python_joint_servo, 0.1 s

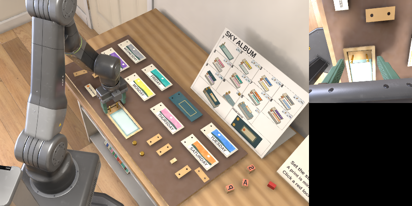R joints 11 38 114 0 27 124, 393 -131 55, 0 0 -100, 70 -71 0, 73. Torso joints 473. Base. Camera -429 -420 1208, 59 9 -80, 15 -99 0
arm.servo_j([0.191, 0.672, 1.990, -0.003, 0.476, 2.172])
arm.gripper.move(0.073)
torso.move(0.473)
base.move(0.000, 0.000, 0.000)

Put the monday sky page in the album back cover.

arm.servo_j([0.197, 0.627, 1.927, -0.002, 0.585, 2.167])
